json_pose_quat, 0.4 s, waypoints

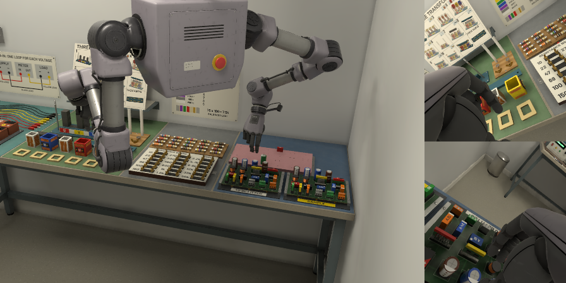R 138 -393 112, 5 -6 -100, -64 77 -8, 30, tips 15 24 124, 22 69 125, 5 69 125, -11 40 66, -27 38 59. L 370 216 236, 0 0 -100, -82 57 0, 22, tips 15 -21 124, 23 -72 125, 5 -44 74, -11 -40 66, -27 -38 59. Base. Camera -1070 568 844, 77 -48 -42, -51 -86 3
{"right": {"position": [0.138, -0.393, 0.112], "rotation": [0.013, -0.340, 0.940, -0.037], "gripper": 0.030, "thumb": [0.015, 0.024, 0.124], "index": [0.022, 0.069, 0.125], "middle": [0.005, 0.069, 0.125], "ring": [-0.011, 0.040, 0.066], "little": [-0.027, 0.038, 0.059]}, "left": {"position": [0.370, 0.216, 0.236], "rotation": [0.000, 0.463, -0.887, -0.001], "gripper": 0.022, "thumb": [0.015, -0.021, 0.124], "index": [0.023, -0.072, 0.125], "middle": [0.005, -0.044, 0.074], "ring": [-0.011, -0.040, 0.066], "little": [-0.027, -0.038, 0.059]}, "base": [0.000, 0.000, 0.000]}

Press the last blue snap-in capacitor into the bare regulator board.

{"right": {"position": [0.139, -0.393, 0.112], "rotation": [0.014, -0.339, 0.940, -0.037], "gripper": 0.032, "thumb": [0.015, 0.022, 0.124], "index": [0.022, 0.071, 0.125], "middle": [0.005, 0.071, 0.125]}, "left": {"thumb": [0.015, -0.020, 0.124], "index": [0.022, -0.071, 0.125], "middle": [0.005, -0.044, 0.073]}}
